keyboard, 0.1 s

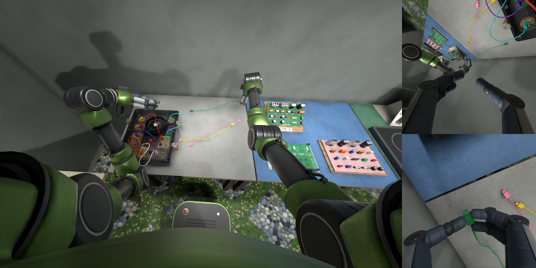R 286 698 679, 0 100 0, -35 0 -94, 6, tips 0 -12 128, 12 11 130, -12 11 130. L -205 445 432, 80 52 31, -53 35 77, 28, tips 0 21 145, 12 -17 147, -12 -31 146. Base. Camera 785, 0 85 52, 100 0 0

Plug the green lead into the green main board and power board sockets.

R> x6 L> r1
